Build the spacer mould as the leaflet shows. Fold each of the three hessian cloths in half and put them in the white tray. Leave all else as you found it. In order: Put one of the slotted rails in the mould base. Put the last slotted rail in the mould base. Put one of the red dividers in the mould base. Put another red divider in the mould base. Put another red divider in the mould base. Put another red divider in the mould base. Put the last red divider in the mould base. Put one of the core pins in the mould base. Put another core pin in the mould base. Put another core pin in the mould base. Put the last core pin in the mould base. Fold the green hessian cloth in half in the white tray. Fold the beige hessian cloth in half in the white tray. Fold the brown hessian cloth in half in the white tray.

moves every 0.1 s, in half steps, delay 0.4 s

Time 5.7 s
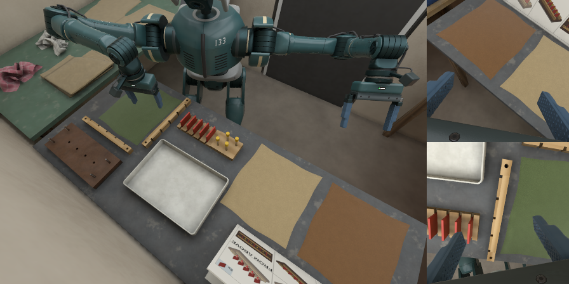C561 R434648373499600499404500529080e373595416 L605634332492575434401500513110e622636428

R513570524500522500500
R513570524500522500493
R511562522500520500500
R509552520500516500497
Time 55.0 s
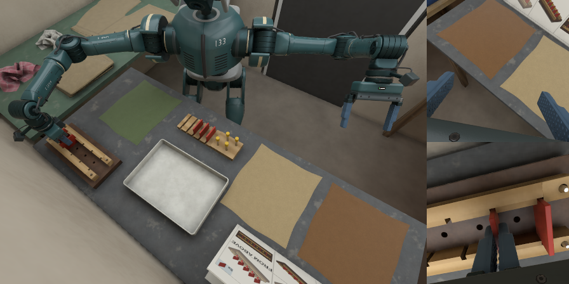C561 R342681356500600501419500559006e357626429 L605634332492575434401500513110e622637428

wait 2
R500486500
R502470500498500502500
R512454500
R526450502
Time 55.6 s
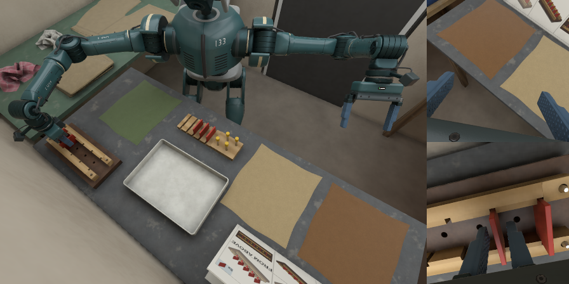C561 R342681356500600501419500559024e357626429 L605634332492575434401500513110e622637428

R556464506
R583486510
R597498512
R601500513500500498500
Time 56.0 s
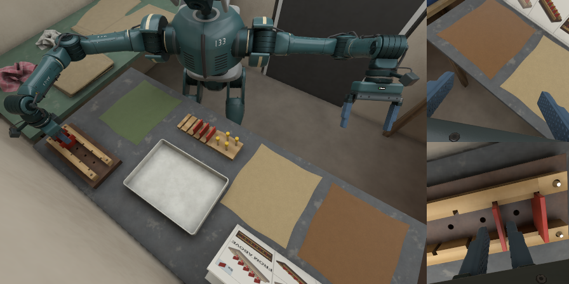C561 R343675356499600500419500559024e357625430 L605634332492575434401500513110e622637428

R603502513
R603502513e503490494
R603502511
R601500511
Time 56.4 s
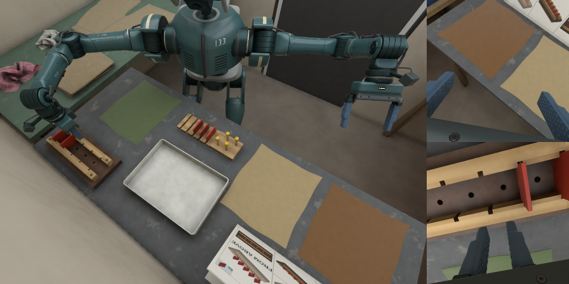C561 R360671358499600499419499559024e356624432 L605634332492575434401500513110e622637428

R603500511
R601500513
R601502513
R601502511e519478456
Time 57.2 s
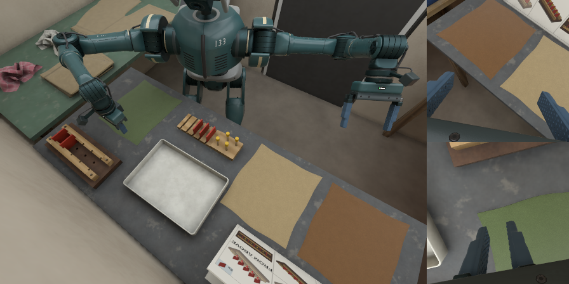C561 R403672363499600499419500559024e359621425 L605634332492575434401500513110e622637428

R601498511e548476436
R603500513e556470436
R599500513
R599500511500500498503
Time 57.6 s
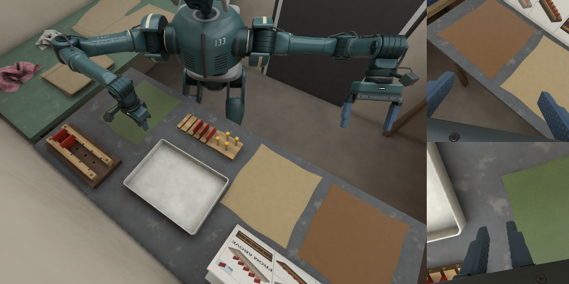C561 R424672365499600499419500559024e365617414 L605634332492575434401500513110e622637428

R601500511
R601500511
R601502511e585482446
R596504510e584484454
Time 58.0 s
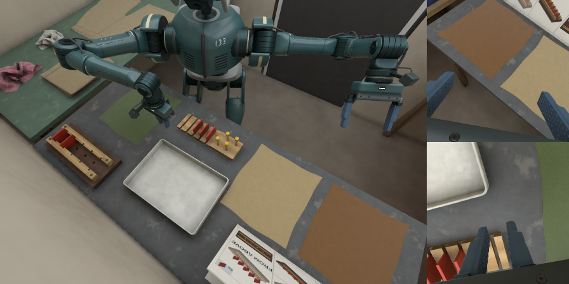C561 R445672368499600499419500559024e376611400 L605634332492575434401500513110e622637428

R572516509
R544530506
R518536503
R506532501
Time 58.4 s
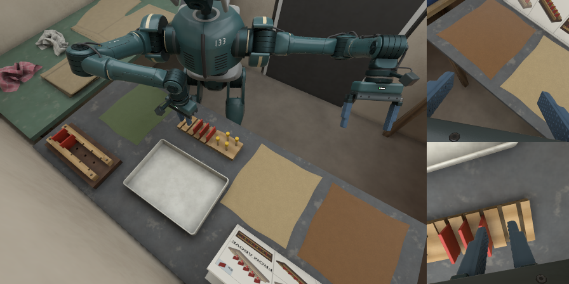C561 R466672370499600499420500559027e392608388 L605634332492575434401500513110e622637428

R500520500
hold
hold
hold
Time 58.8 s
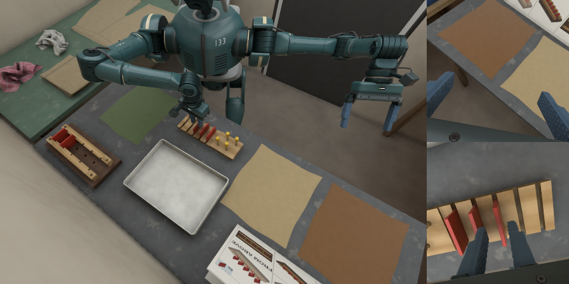C561 R475678371500600499420500559027e402609382 L605634332492575434401500513110e622637428

R500504500
R500508500502498500500
R500516502
R498520502
R498522502
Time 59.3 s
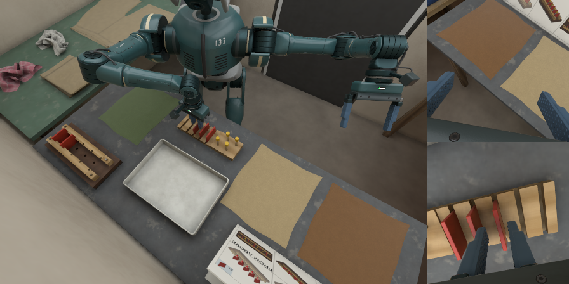C561 R475680371500600499419501559027e402610382 L605634332492575434401500513110e622637428

R498520502
R500516502
R500510502
R500504500
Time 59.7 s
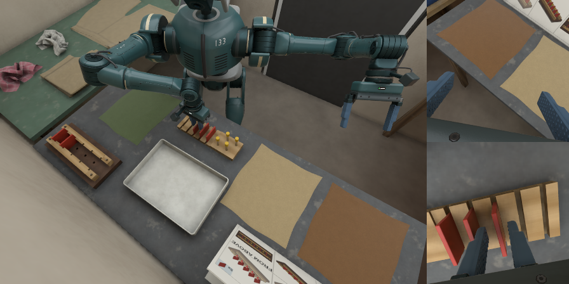C561 R474683371500600500419500558027e402612381 L605634332492575434401500513110e622637428

hold
hold
R500500500500500500473
hold
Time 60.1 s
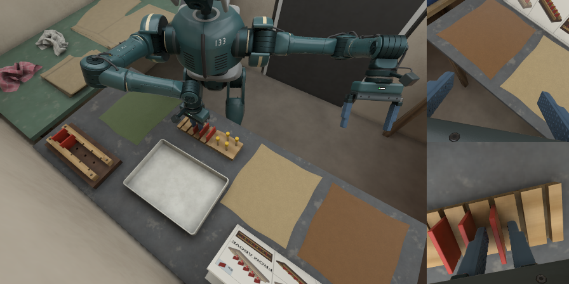C561 R474686372500600500419500559027e402614381 L605634332492575434401500513110e622637428

hold
hold
hold
hold
hold
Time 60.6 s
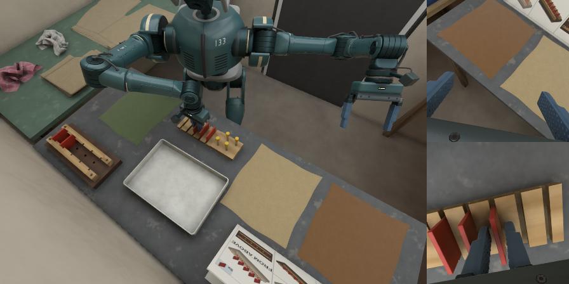C561 R474686372500600500419500559011e402614381 L605634332492575434401500513110e622637428

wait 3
R500484500
R500464500
R498442498
R490434497e489464519
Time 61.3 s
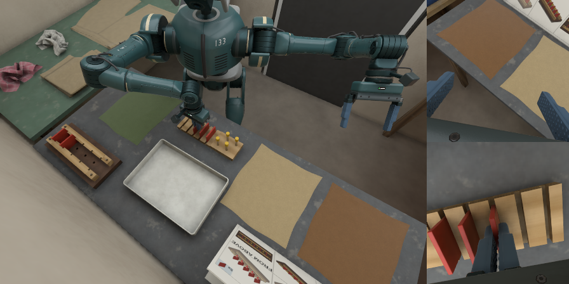C561 R474686372500600500419500559005e402614381 L605634332492575434401500513110e622637428

R463450490
R431472486
R408490482
R400496481
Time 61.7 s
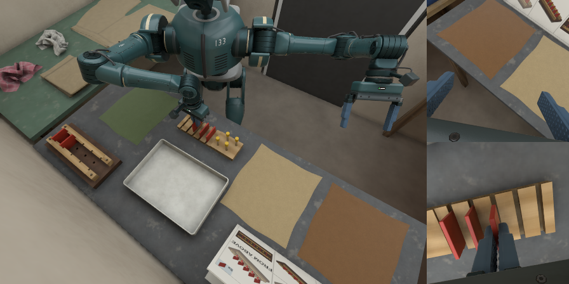C561 R474677371500600500419500559005e401611382 L605634332492575434401500513110e622637428

R400498481
R400498479e433510557
R402500479
R400498479
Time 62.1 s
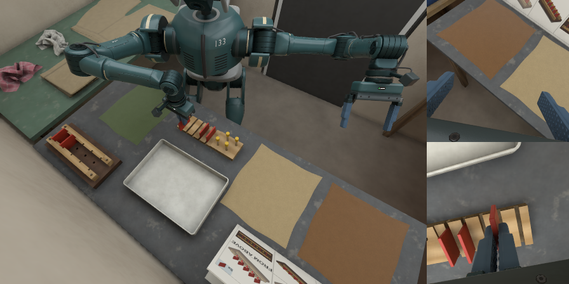C561 R459672368500600500419500559005e390609389 L605634332492575434401500513110e622637428

R400498479
R400498479
R400500479
R400500479
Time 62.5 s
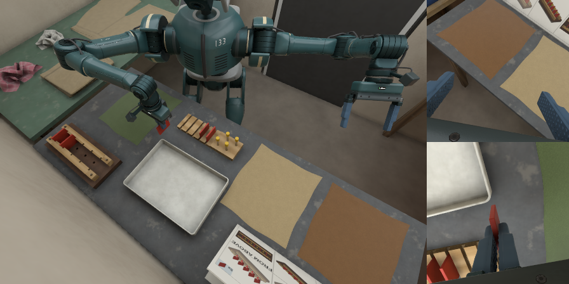C561 R438671364500600500419500558005e375612401 L605634332492574434401500513110e622637428

R398498479e475508545
R400498479
R400496479
R402498479
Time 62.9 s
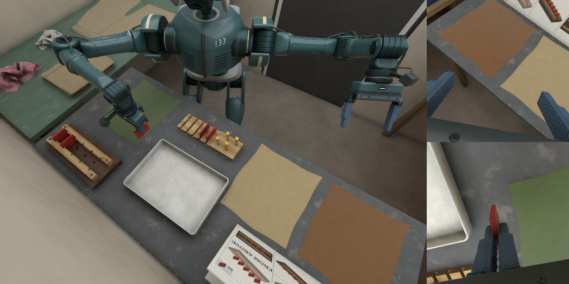C561 R417671360500600500419500559005e366617412 L605634332492575434401500513110e622637428

R400498479
R400498479
R400498479500502502500
R400498479
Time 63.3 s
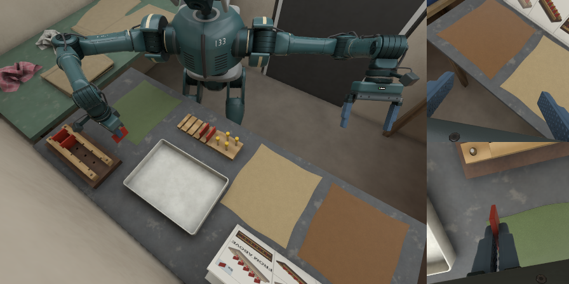C561 R396671356500600501419500559005e361619420 L605634332492575434401500513110e622637428

R400498479e500500498
R402500479e503498490
R416504483e505494491
R437510487e505498491
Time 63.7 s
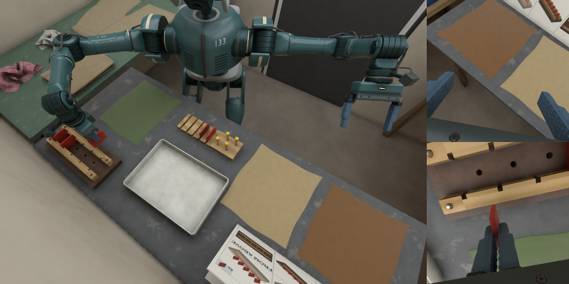C561 R373670351500600501419500559005e359622424 L605634332492575434401500513110e622637428

R463514490e503504492
R482520495
R496514499
R500504500
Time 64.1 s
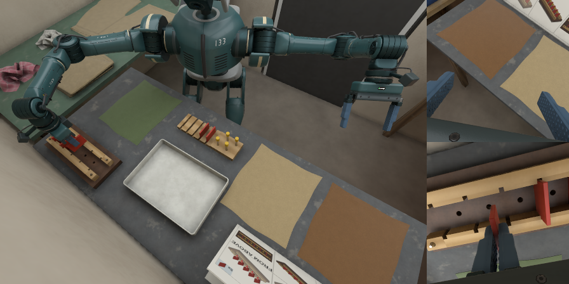C561 R356671348500600501419500559005e360621422 L605634332492575434401500513110e622637428

hold
hold
R500502500
R500504500
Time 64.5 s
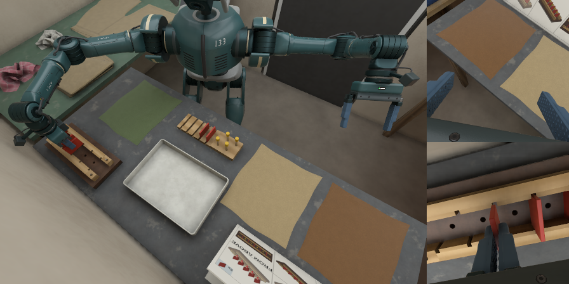C561 R353674347500600501419499559005e360622421 L605634332492575434401500513110e622637428

R498504500
R498504500
hold
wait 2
R500500502
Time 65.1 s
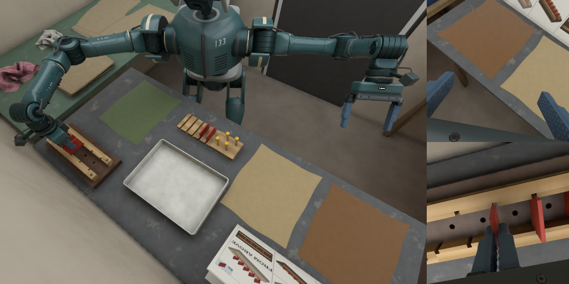C561 R353674347500600501419499559005e360623421 L605634332492575434401500513110e622637428

hold
hold
R500500500
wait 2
R500502500
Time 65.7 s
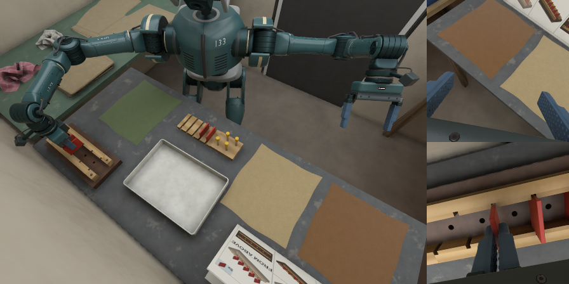C561 R353675347500600501419499559005e360623421 L605634332492575434401500513110e622637428

R500506500
R500508500
R500508500
R500508500
R500508500
R500508500
R500508500
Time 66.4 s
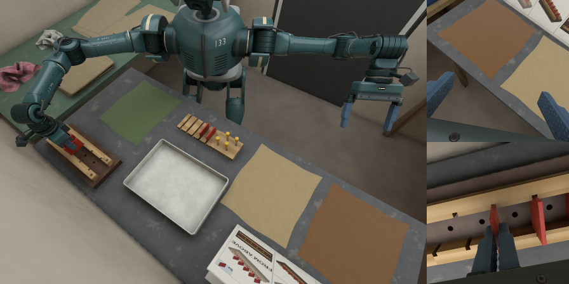C561 R353676347500600501419499559005e360623421 L605634332492575434401500513110e622637428

R500508500
R500508500
R500508500
R500506500
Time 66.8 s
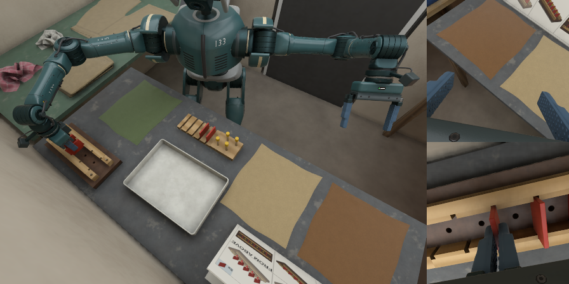C561 R353678347500600501419499559005e360624421 L605634332492575434401500513110e622637428

R500506500
R500508500
R500510500
R500508500
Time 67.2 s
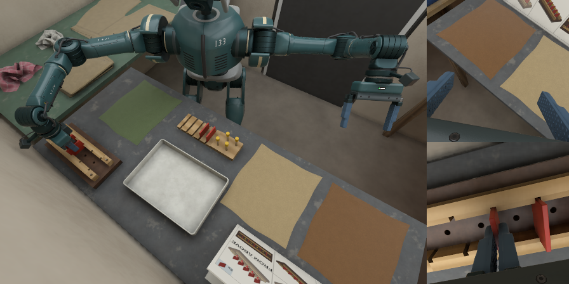C561 R353679347500600501419499559005e360624421 L605634332492575434401500513110e622637428

R500506500
R500506500
R500508500
R500500500
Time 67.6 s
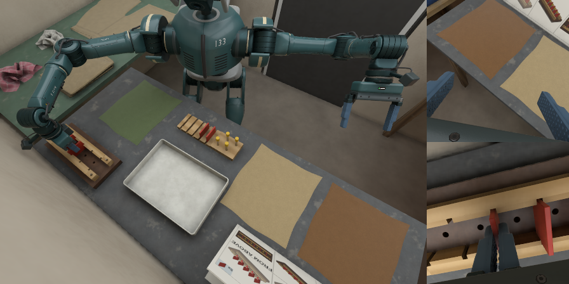C561 R353681347500600501419499559005e359625421 L605634332492575434401500513110e622637428

hold
hold
hold
hold
hold
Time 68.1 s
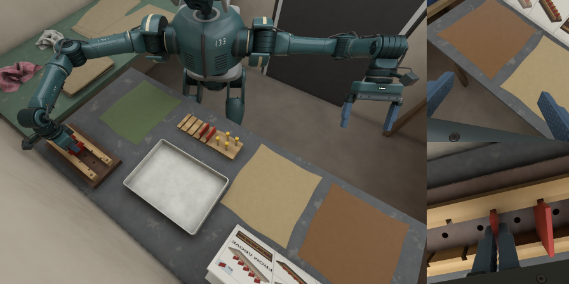C561 R353681347500600501419499559005e359625421 L605634332492575434401500513110e622637428

R500500500500500500519
hold
hold
hold
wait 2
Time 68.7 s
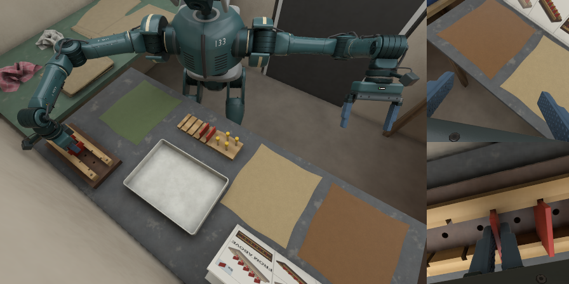C561 R353681347500600501419499559014e359625421 L605634332492575434401500513110e622637428

R500484500
R500468500498500500500
R510450501
R524450504
R555464508
R581486512500500498500
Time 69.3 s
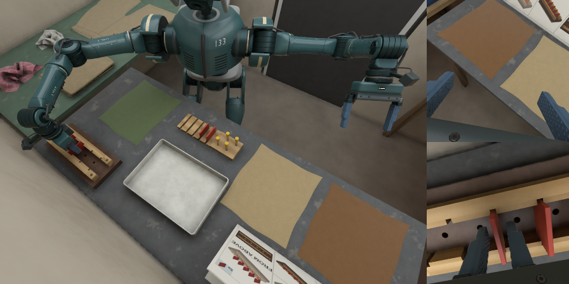C561 R353679347500600500419499559024e359624422 L605634332492575434401500513110e622637428

R597496514
R601500515
R599502515e503492496
R599502515e506490489
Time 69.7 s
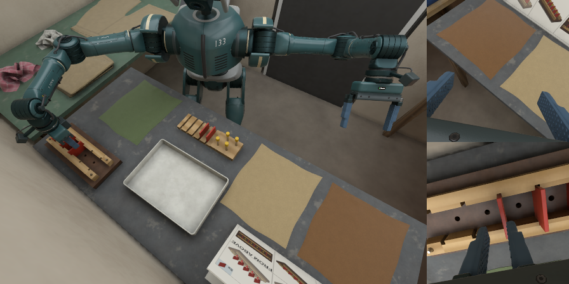C561 R361671348500600500419500559024e359622424 L605634332492575434401500513110e622637428

R601500515e509488483
R599498515e511488477
R599498517
R599500517
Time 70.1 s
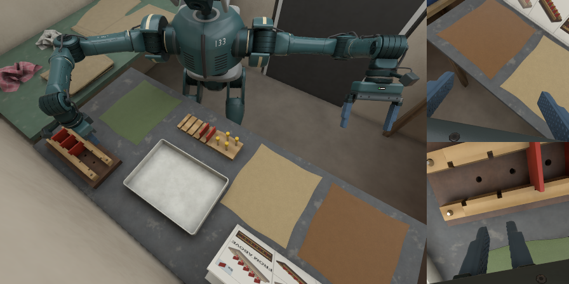C561 R378671351500600499420500559024e359622423 L605634332492575434401500513110e622637428

R599502515
R597500514
R599500515e531480454
R599500515e536480451
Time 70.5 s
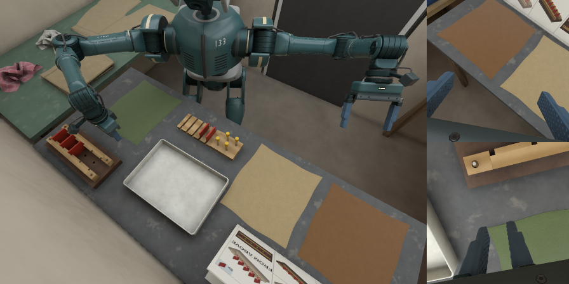C561 R399670354500600499420500559024e361619419 L605634332492575434401500513110e622637428

R597500514e540480449
R599500517e546482446
R597498514e550484447
R599500515e559482446
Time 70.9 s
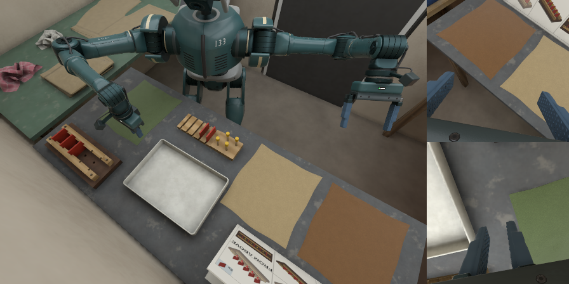C561 R420671357500600499419501559024e367616410 L605634332492575434401500513110e622637428

R599500515
R597500514500498500503
R599500515
R599500515
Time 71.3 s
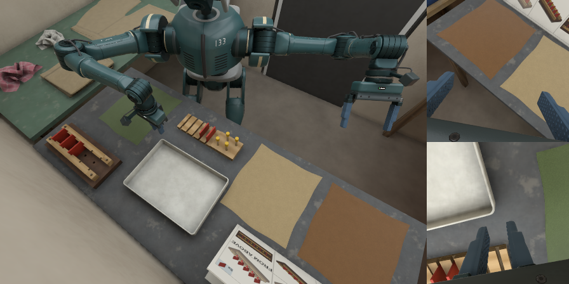C561 R443671361500600499419501559024e379611397 L605634332492575434401500513110e622637428

R597498514500500498500e579486461
R593502514e580490465
R569516510e560500475
R542532506e537512481
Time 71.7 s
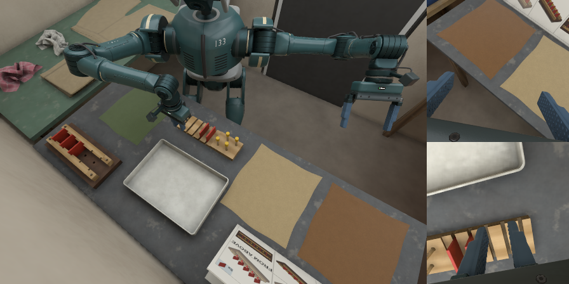C561 R461671363500600499419500559027e391609388 L605634332492575434401500513110e622637428

R518536503e518514489
R504530501
R500518500
hold
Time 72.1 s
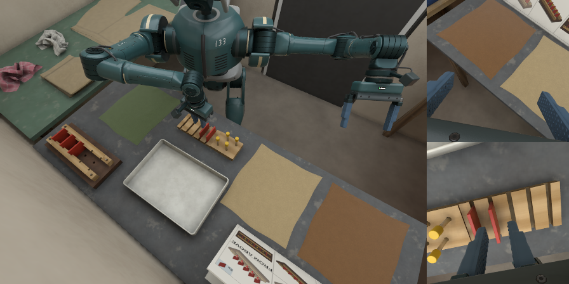C561 R479672366500600499419500559027e406608381 L605634332492575434401500513110e622637428

hold
hold
R498506500
R498512500
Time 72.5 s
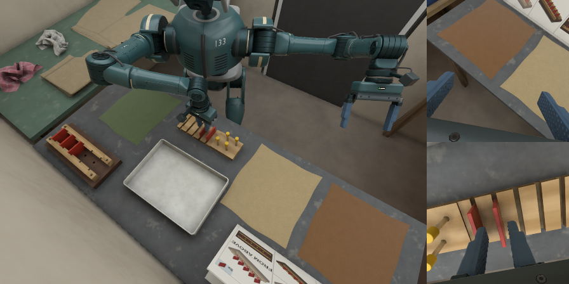C561 R482678366500600499419501559027e409610379 L605634332492575434401500513110e622637428

R498522502
R500526502502500500500
R500528502
R498524500
R498518502
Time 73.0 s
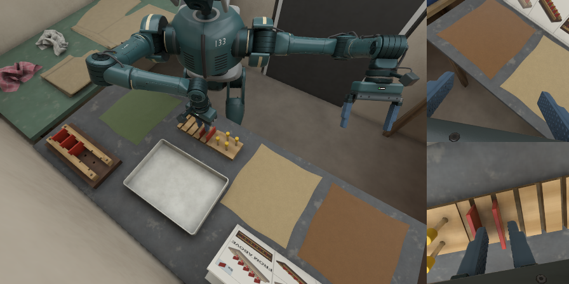C561 R481679366500600499419501559027e408611379 L605634332492575434401500513110e622637428

R500512500
R500506500
hold
hold
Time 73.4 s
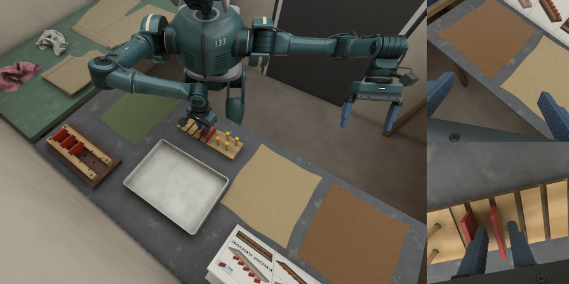C561 R481685367500600500419500559027e409614378 L605634332492575434401500513110e622637428

hold
R500500500500500500473
hold
hold
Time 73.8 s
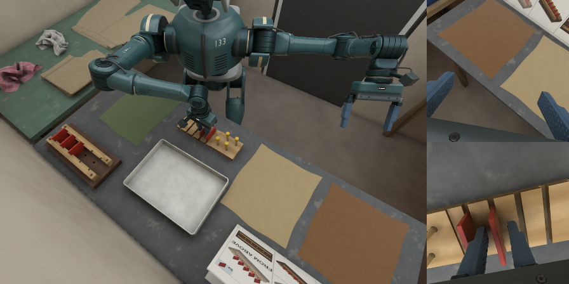C561 R481686367500600500419500559027e409614378 L605634332492575434401500513110e622637428

hold
hold
hold
hold
hold
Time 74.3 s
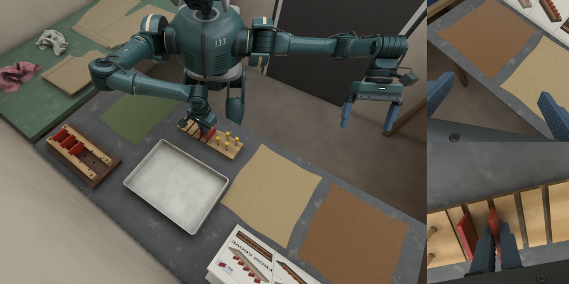C561 R481686367500600500419500559006e409614378 L605634332492575434401500513110e622637428

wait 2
R500484498
R500464498
R500442498
R494434497500502502500
R467446491
R436470484
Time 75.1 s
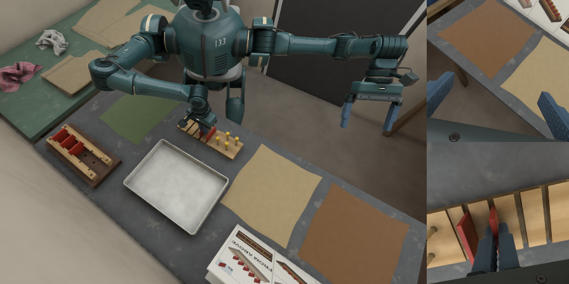C561 R481685367500600500419500559005e409614378 L605634332492575434401500513110e622637428

R412488479e426498533
R406496478e423502539
R402498477
R402498477
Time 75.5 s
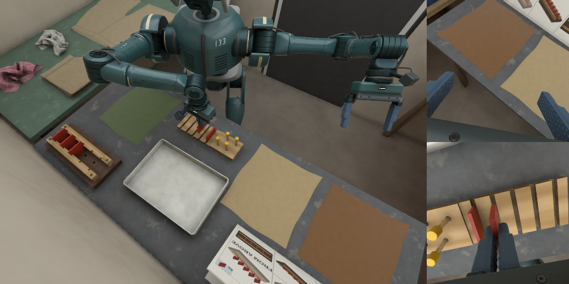C561 R479673366499600500419500559005e406609381 L605634332492575434401500513110e622637428

R400498477
R402498477
R404498478
R404498478e452510548
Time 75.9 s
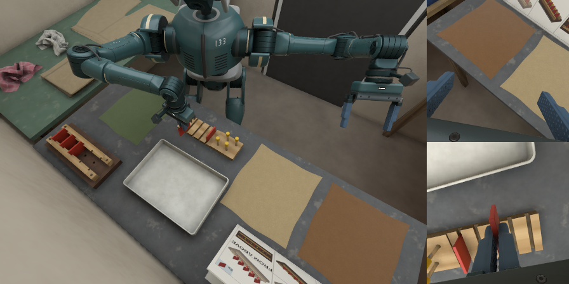C561 R460671361500600500419500559005e390610388 L605634332492575434401500513110e622637428

R402500477e459506546
R405498476
R403498475
R402498477
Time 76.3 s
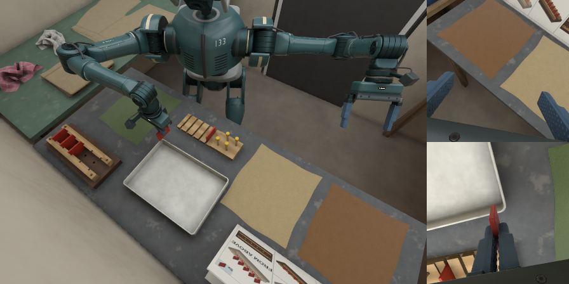C561 R439671357500600500419500559005e377613398 L605634332492575434401500513110e622637428

R402498477
R402498477
R403498475
R404498478
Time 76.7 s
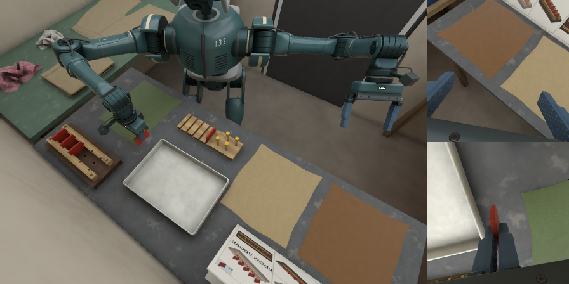C561 R416671351500600501419500559005e367617409 L605634332492574434401500513110e622637428

R402498477e491502517
R402498477
R405496476
R406498478
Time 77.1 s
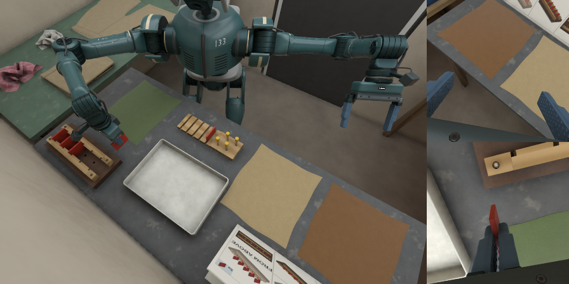C561 R398670347500600501419500559005e364619413 L605634332492575434401500513110e622637428

R418504482
R438508485498502502500
R463516490
R484520496
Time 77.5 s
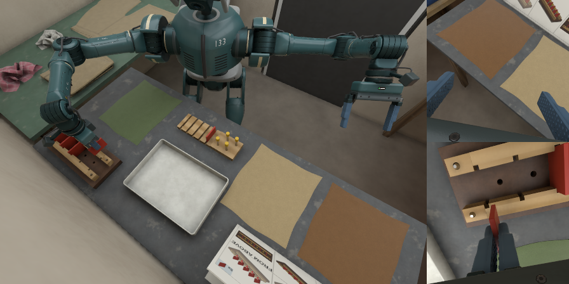C561 R378670342500600501419500559005e363620415 L605634332492575434401500513110e622637428

hold
R500504498
hold
hold
